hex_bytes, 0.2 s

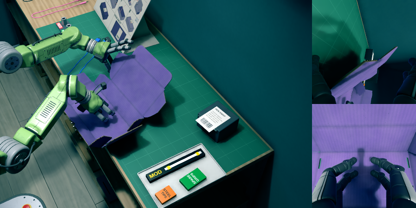R -200 1206 1072, 42 86 29, 58 0 -82, 32, tips 19 -24 146, 18 24 146, -18 24 147, -18 -23 147. L -118 1126 1278, 91 31 -28, 30 -95 -9, 126, tips 18 101 127, 18 -102 129, -18 -101 129, -18 101 129. Base. Camera 2033, 0 73 68, 100 0 0

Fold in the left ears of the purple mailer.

8077F680B800800800BF180080080080080080080080080080080080074F91E731800800800000800800800800800800800800800800800800800801803
